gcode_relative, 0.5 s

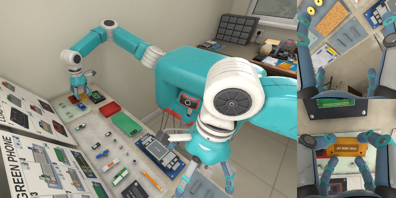R 369 -511 69, 1 0 -100, 80 60 1, 48, tips 0 -30 123, 32 0 123, 0 31 123, -30 0 122. L 416 167 238, 0 0 -100, 0 -100 0, 126, tips 0 73 123, 73 0 123, 0 -73 123, -73 0 123. Base. Camera 622 195 565, -59 -52 -62, -67 74 2

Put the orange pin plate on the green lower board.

T1 G91 G1 X-67.2 Y-6.8 Z-14.3 A-0.1 B0.0 C3.7 S32.8
T2 G91 G1 X-0.3 Y0.0 Z0.1
